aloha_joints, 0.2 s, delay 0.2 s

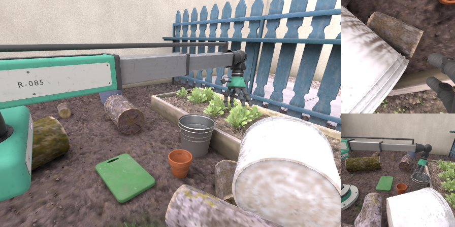R joints -7 255 279 -10 -102 -65, 1013 71 519, -18 -20 -96, 31 92 -25, 126, tips 18 -99 131, 18 49 147, -18 49 146, -18 -103 128. Torso joints 426. Camera 222 -512 849, 51 77 -38, 84 -55 1
[-0.119, 0.255, 0.279, -0.183, -1.775, -1.131, 1.00, 0.018, -0.099, 0.131, 0.018, 0.049, 0.147, -0.018, 0.049, 0.146, -0.018, -0.103, 0.128, 0.426]

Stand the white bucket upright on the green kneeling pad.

[-0.104, 0.268, 0.291, -0.309, -1.778, -0.901, 1.00, 0.018, -0.098, 0.131, 0.018, 0.049, 0.147, -0.018, 0.050, 0.147, -0.018, -0.103, 0.128, 0.425]
